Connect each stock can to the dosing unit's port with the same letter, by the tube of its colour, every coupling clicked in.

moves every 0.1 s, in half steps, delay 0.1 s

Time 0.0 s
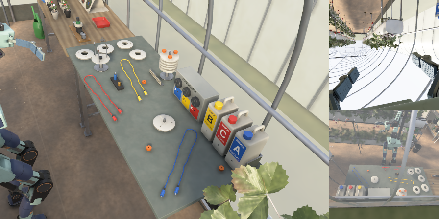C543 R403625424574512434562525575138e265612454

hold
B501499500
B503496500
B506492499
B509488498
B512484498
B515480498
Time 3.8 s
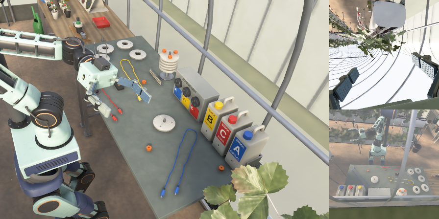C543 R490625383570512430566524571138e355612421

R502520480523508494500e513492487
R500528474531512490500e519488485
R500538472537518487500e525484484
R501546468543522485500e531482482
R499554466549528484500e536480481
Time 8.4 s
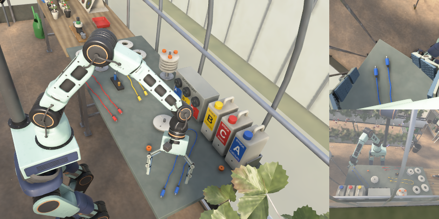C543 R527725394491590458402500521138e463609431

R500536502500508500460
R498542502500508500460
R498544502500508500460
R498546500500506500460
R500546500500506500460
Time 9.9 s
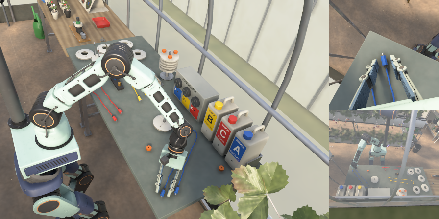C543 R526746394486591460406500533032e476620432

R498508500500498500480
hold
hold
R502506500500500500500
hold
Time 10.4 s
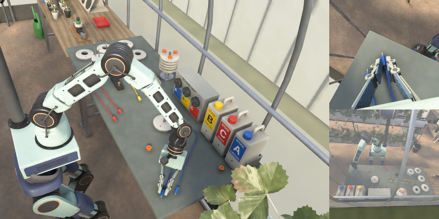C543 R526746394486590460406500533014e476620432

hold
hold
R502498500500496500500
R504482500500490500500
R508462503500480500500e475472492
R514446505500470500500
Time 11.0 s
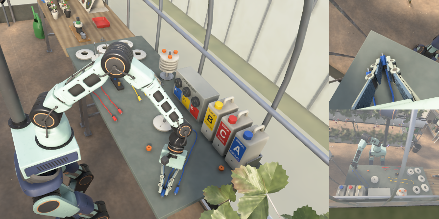C543 R527745394487590459404500530013e475619432

R521444508500460500500
R529448514500452502500
R539454517500448502500
R545458520500446500500
R549466520500448500500
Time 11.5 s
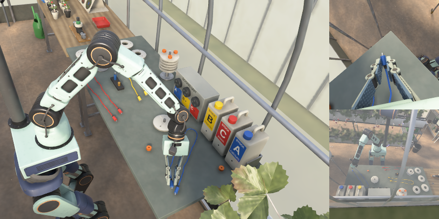C543 R533731397504590458401499490013e465610431

R550470524500446500500
R554476524500446500500
R554482524502446500500
R558486527502446498500
R558490527500446498500e503504468
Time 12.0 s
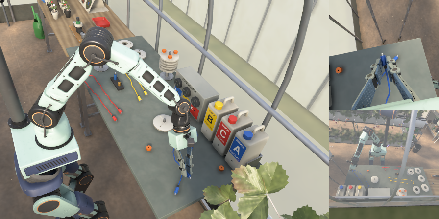C543 R548723404524591465419499442013e461607428

R556494529500446500500
R556498527500446500500
R558502527502446500500
R556506527502446498500
R554512526500446498500
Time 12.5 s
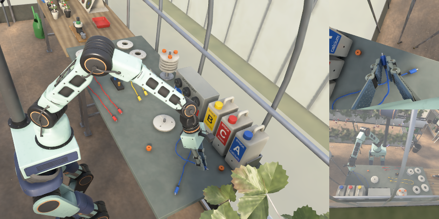C543 R564722411538591482458499409013e464611418

R554516528500446500500
R554518528500446500500
R552522526502444498500
R548528526502444498500
R546534524500446500500e539584441
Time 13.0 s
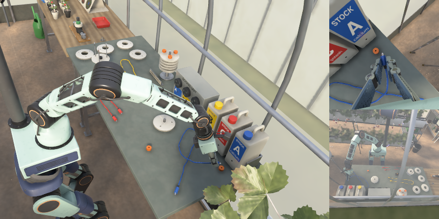C543 R579726419542591504509500400013e473623403

R540536521500452500500e538584453
R533534517500462498500
R523526514500476498500
R513520509500486498500
R508512505
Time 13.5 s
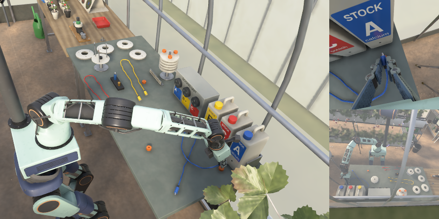C543 R589735424538591520547500412013e482642393

R502506502500498500500
hold
hold
hold
R512500501
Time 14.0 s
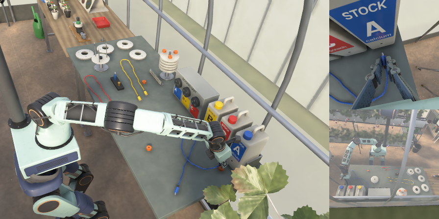C543 R590736425537590521549500413013e483645393

R524502504
R523504508
R519500510
R517498507500500498500
R517500509
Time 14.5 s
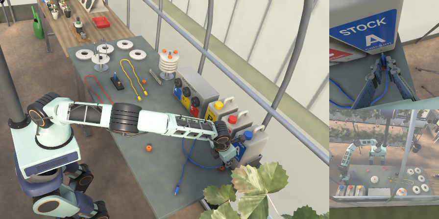C543 R595736426537590521549500413013e486648396

R521500512500500498500
R525498514500502496500
R531496516503502492500
R536496521505500490500
R529494518
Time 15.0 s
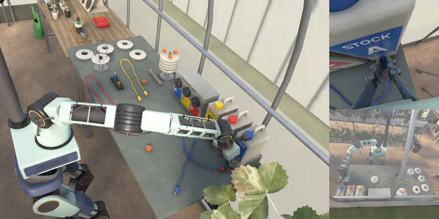C543 R599736429538590521549500413014e489652400

R529494516
hold
hold
R513498507500500494500
R500500498498500498500
R498500498
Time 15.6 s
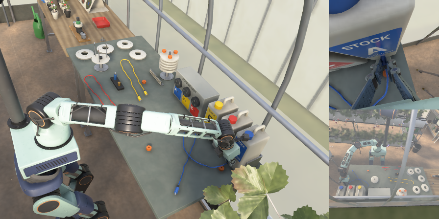C543 R599736429538590521549500413013e490653400

R498500498500500500500
hold
hold
hold
hold
R498500498500500502522
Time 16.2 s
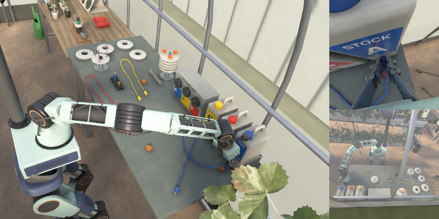C543 R599736429538590521549500413013e489652400

hold
R498500498500500500500
hold
hold
hold
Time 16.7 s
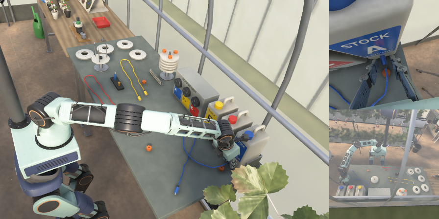C543 R599736428538590521549500413036e489652399

R496494498500504500500
R489482493500512500500
R479470488500522500500
R473462484500532500500
R466460479500542500500
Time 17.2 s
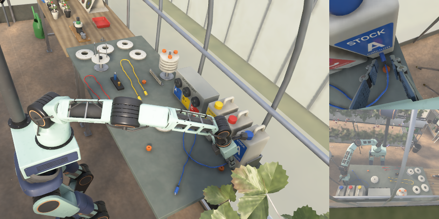C543 R596732427540590517538500408036e487646399

R460466477500550502500
R456474476500556502500e467430541
R454480476500558500500e470438550
R452486474500558500500e473446556
R452490474500558502500e477456556
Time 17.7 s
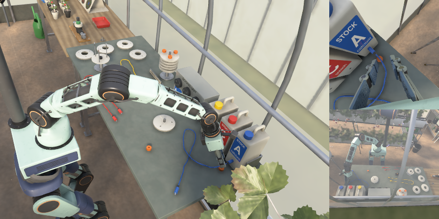C543 R584725420543590496489500401036e477625409

R452494474500558502500e482466555
R450494472498558502500e484474551
R448496472498558502500
R450498474500558500500
R450500474500558500500
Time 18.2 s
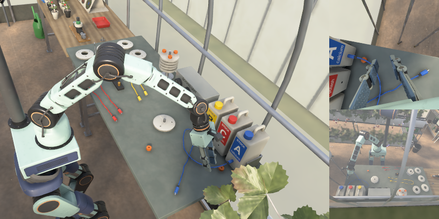C543 R570723412534590474439500421036e472616423

R448500474500558502500
R448502474500558502500
R448504474500558500500
R450506476500558500500
R450508474500558502500
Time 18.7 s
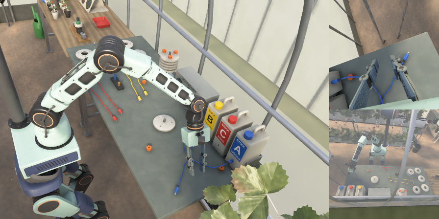C543 R556724405515591460406501465036e470615431

R450514476500558502500e512512501
R450520476500556500500
R458524479500552500500
R469526486500546500500
R481526490500536502500
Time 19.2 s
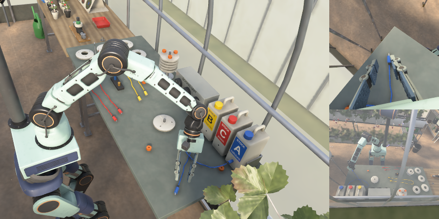C543 R543728399493591459401500517036e473617432

R490522495500524502500
R496514498500512500500
R498506500
hold
R502500500500500500500
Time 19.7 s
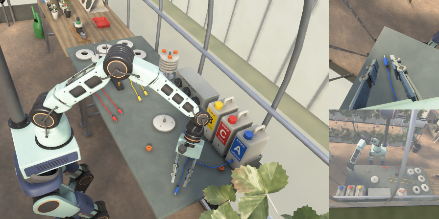C543 R541732398486591460405500532036e477621432

hold
R500500500
R500516500
R500546502500502500500
R500560502
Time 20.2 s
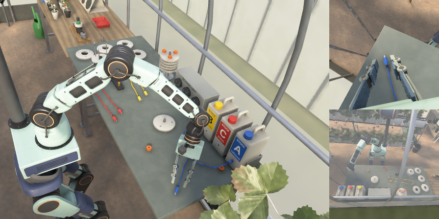C543 R541735398486591460406500533036e478622432

R500554502498502500500
R500540500
R500526500
R500514500
hold
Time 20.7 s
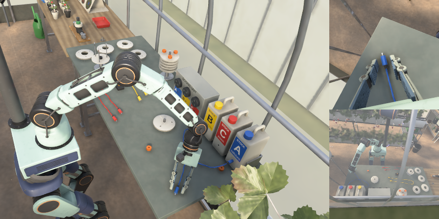C543 R541746398485590459406500534036e483629433

R500506500
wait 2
R500506500502500500490
R500506500502500500490
R500506500500500500490
R498506500500500500490
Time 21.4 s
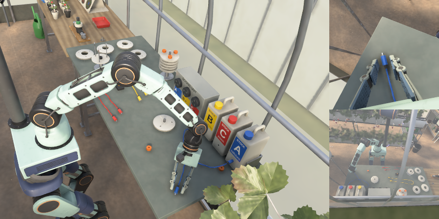C543 R541746398486591460406500534029e483629433

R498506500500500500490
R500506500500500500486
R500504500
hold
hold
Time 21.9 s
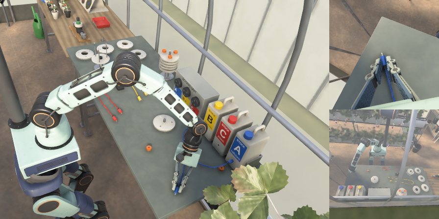C543 R541746398485590460406500534014e483629433

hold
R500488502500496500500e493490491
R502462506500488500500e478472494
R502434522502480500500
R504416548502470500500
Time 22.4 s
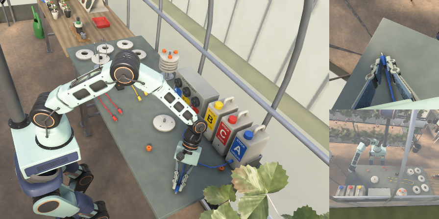C543 R541743399487590459405500530013e481626433

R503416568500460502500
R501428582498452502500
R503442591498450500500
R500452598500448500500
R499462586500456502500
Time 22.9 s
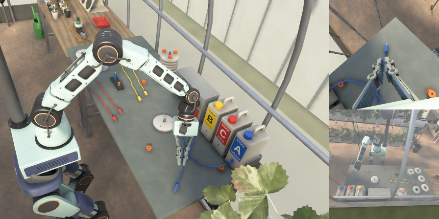C543 R542723418504590457400501491004e466612439

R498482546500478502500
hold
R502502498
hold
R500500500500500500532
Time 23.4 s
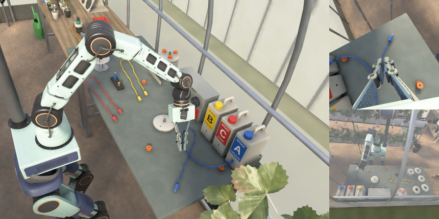C543 R542718429512590459404500471005e461608441

R499504488500506500500
R499510468500518500500
R498520448500532500500
R495526433500542500500
R496530427500548500500
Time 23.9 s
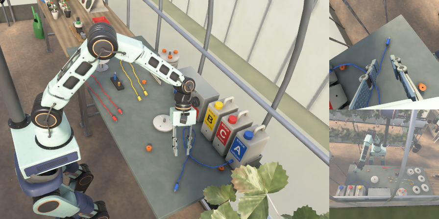C543 R541720423506590457401500485036e464610441

R496532427500550500500
R495534435500546500500
R496532446500540498500
R497528462500532498500
R498524478500520500500
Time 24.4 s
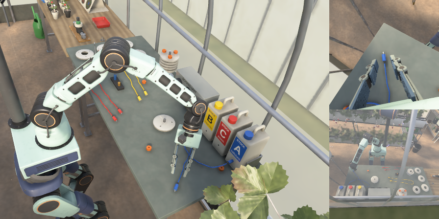C543 R540729405488590459404500528037e475619436

R499516490500510500500
hold
hold
R500506502
R502530502500498500500
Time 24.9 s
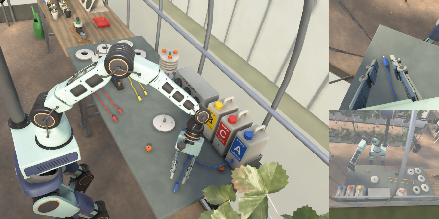C543 R540732401484591461407500538037e478622435

R504556500e520524498
R504560500498498500500e522526498
R500550500
R500534502500498498500
R500520500
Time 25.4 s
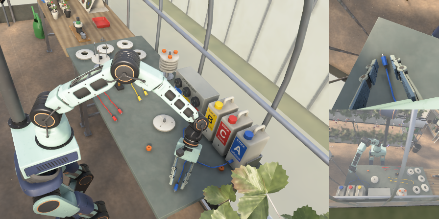C543 R540744402484590460407500537037e483628435

R500508500
hold
hold
R500506500500500500470
hold
hold
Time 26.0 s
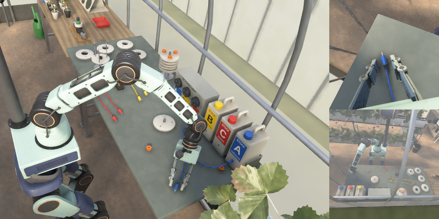C543 R540746402485590460407500536036e483628435

hold
hold
hold
hold
hold
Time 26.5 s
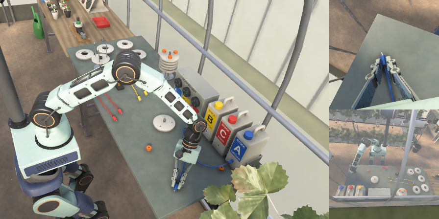C543 R540746402485590460407500536014e483629435

R502490500500496500500
R502462504500488500500
R500432520500480500500
R502416544500470500500
R505418567500460502500
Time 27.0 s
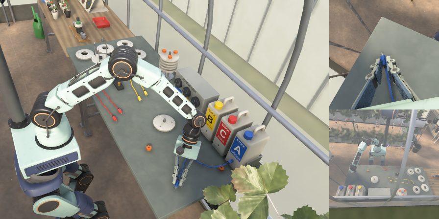C543 R541739404489590459404501528013e479623436

R504426581500452502500
R503438591500448500500
R500450596500446500500
R498458598500448502500e455470510
R498462600500450502500
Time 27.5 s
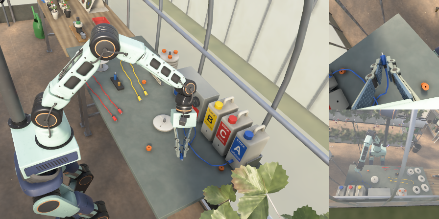C543 R541720426508590458402501482013e463610442

R496464604502450500500
R492466606502450500500
R488468605500450500500
R486470603500452500500
R481472607500452502500
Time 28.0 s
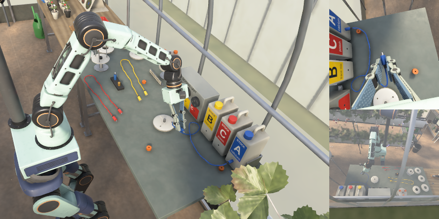C543 R540710454527590466421500438013e453603446

R482472605502452500500
R480474603502454500500
R476474604500454500500
R475480608500454500500
R475484608502454500500e498500506
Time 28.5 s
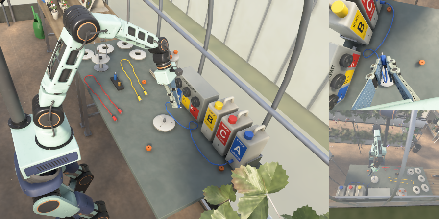C543 R534702483539590481456500410013e445601448

R476492604502456502500e506504506
R478500605500456502500e511508515
R479512609500456500500e518514522
R484526605502458500500
R488546599502458500500
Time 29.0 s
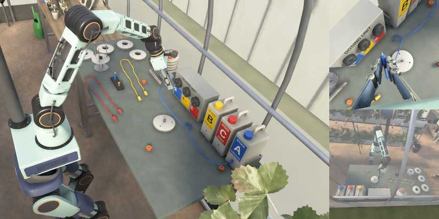C543 R528701513543590498498499400013e447602452

R497562588502460500500
R504578575502460500500
R514590557502460500500
R517592541502464500500
R520582528502474498500
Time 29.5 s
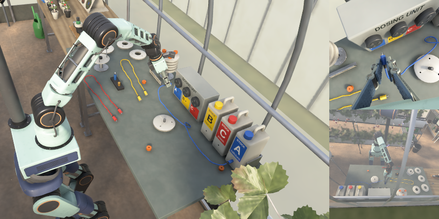C543 R528719536540591515536500407013e460612461

R517564515502482498500
R513546507500490500500
R508526501500496500500
hold
hold
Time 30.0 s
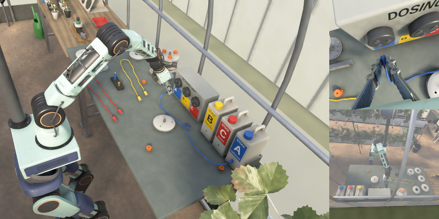C543 R531735541537590521550500413013e468621465

hold
hold
R512506499e514510495
R524512498500502500500
R528512500
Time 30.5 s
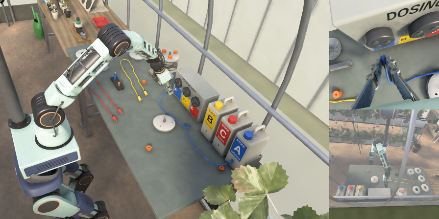C543 R533736540537590521550500413013e469622465

R522506506
R519502508
R517500509
R519498510502500498500
R523498512502500496500
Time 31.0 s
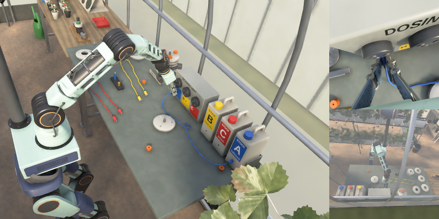C543 R538737542537590521549500413013e473626466

R533498517504500494500
R538496521505500490500
R538496521
hold
R531496517507500493500
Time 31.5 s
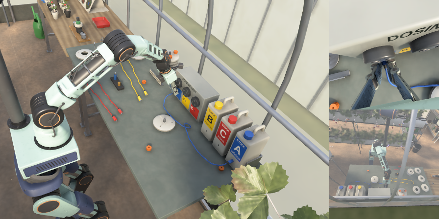C543 R540737543538590521549499413013e474628467

hold
R529496514
R515498507504500496500
R500500500502500500500
R498500500
R498500500
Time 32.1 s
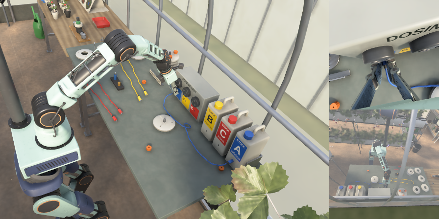C543 R540737543538590521549500413013e474627466

hold
hold
hold
R498500500500500502523
hold
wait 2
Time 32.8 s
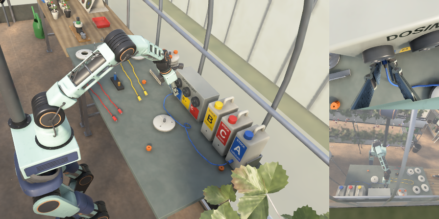C543 R540737543537590522549501413025e474627466

R498496498500502498500
R487480491500508500500
R469460484500514500500
R448450470500522500500
R429450458498530500500
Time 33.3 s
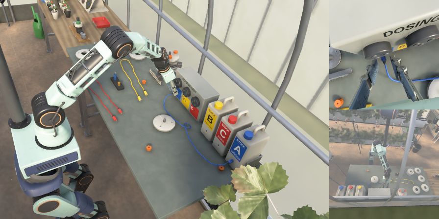C543 R537733541538590520544501410036e469622465

R420462451498538502500e430444494
R416478447500546502500e434456497
R412488445500548502500
R410492445498548502500
R412494445498548504500
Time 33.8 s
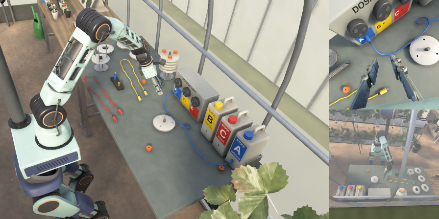C543 R515724528542590505509501400037e450608464

R412498445498550504500
R410500443498550504500
R408502445500550502500
R412504445500548502500
R412508445498548504500
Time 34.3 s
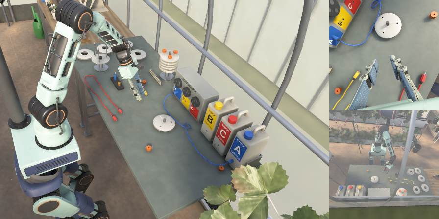C543 R490723512539591486463501407037e436601462

R408514445500548504500
R412518447500548502500
R423522454500542502500e494498500
R441528463500536502500
R464532477500526504500
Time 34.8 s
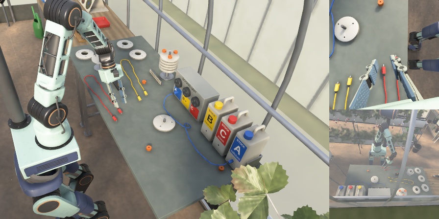C543 R467727498528592472428501431037e429599460

R479530490500516502500
R492516497500508502500
R498504498
hold
hold
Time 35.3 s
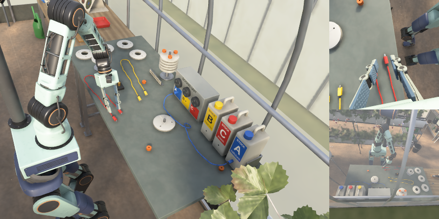C543 R461732495523592469419500442037e431600463

R500530500500502500500
R500560498
R500562500498502500500
R498550500500502500500
R500532500
